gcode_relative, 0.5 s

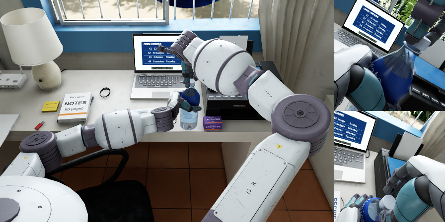R 905 -313 280, -1 2 -100, 89 -46 -1, 38, tips 22 28 153, 34 87 154, 9 87 155. L 913 -334 140, 37 -80 -48, -91 -42 0, 61, tips 22 -19 152, 31 -96 154, 6 -104 154. Camera 17 -239 948, 72 2 -69, 2 -100 -2

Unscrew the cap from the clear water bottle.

T1 G91 G1 X-0.2 Y0.3 Z0.8 A0.0 B-0.4 C-34.3 S38.0
T2 G91 G1 X0.0 Y0.1 Z0.2 A0.0 B0.0 C0.0 S46.2
